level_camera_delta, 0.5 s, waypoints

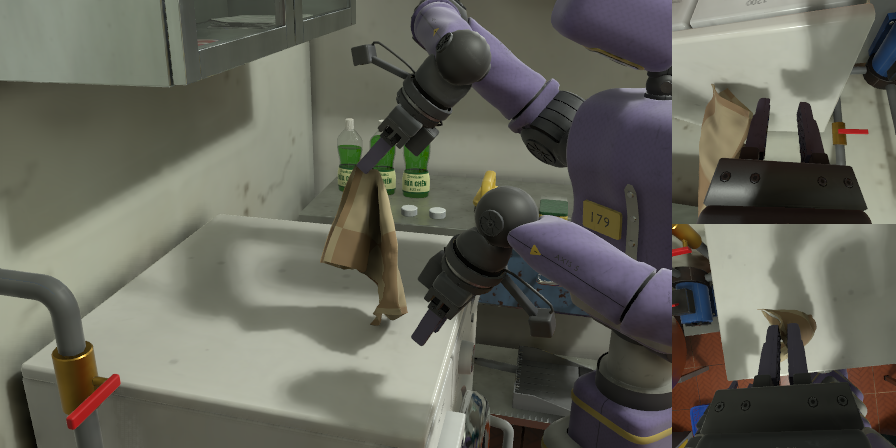R 38 253 862, -61 76 21, 33 0 94, 7. L 102 415 712, -39 88 27, -57 0 -82, 26. Camera 1358, -1 37 93, 100 2 0

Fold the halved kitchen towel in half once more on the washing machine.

R500500500500500500499 L498489503506519508506
